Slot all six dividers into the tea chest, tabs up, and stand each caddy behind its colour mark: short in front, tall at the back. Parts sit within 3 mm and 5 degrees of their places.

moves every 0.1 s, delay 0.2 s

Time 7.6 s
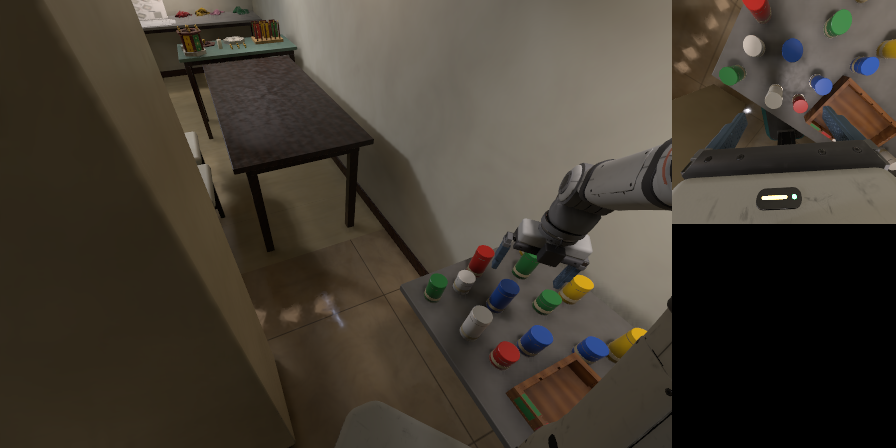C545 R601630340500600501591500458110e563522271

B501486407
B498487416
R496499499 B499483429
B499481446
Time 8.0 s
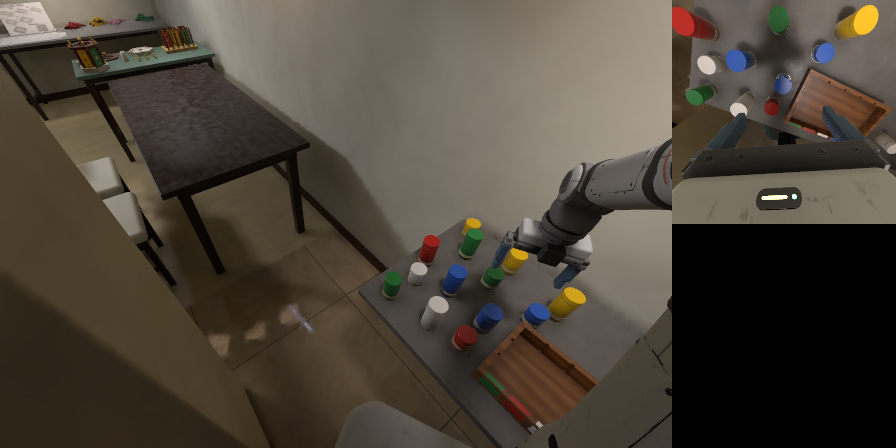C545 R601631340500600500590500457110e562522271

R501501501 B498482457
B497481471
R498499500500499500500
R500501501
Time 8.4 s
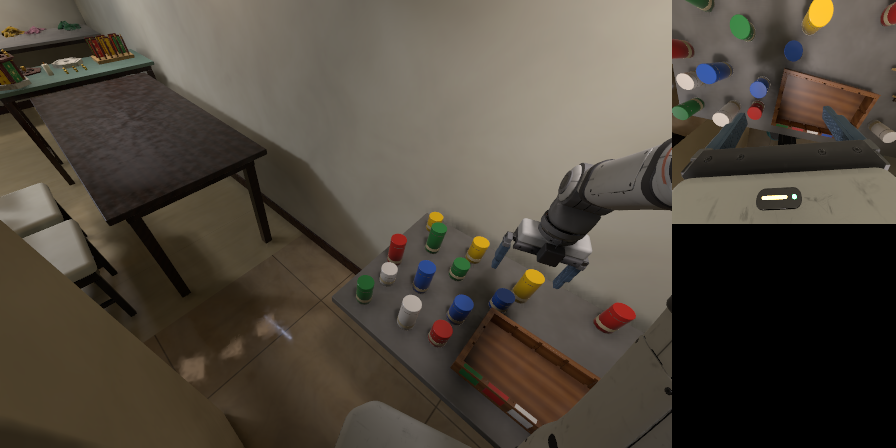C545 R601630340500600500590500457110e563522271

hold
hold
hold
hold
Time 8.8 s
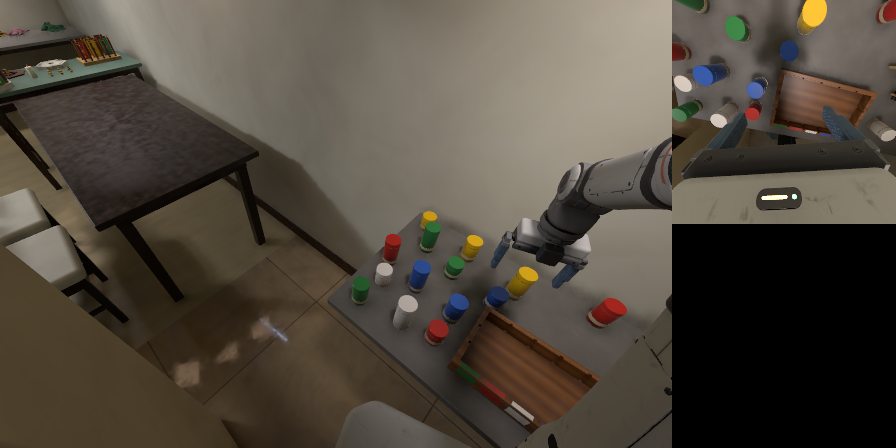C545 R601630340500600500591500458110e563522271

hold
R504501498500502500460 B500500500
R510503495500505500460
R519506491500509500460
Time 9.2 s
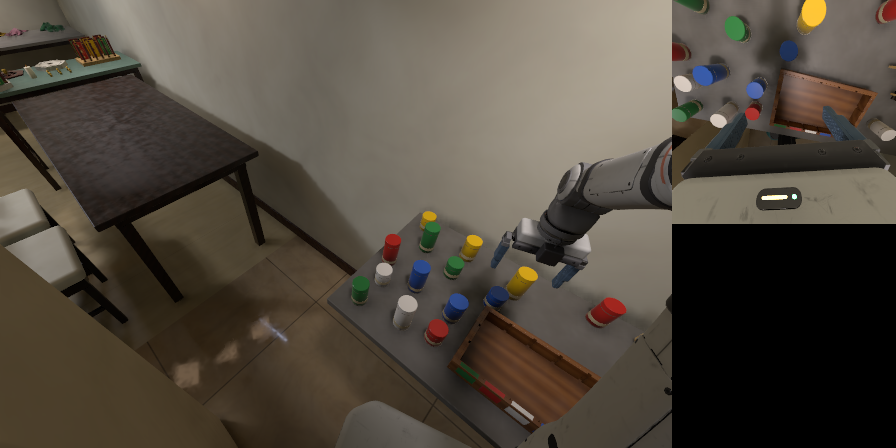C545 R601630341500600500591500458110e563522271

R526508485500513500460
R533509480500517500460
R539512480500519500460
R541512480500520500460
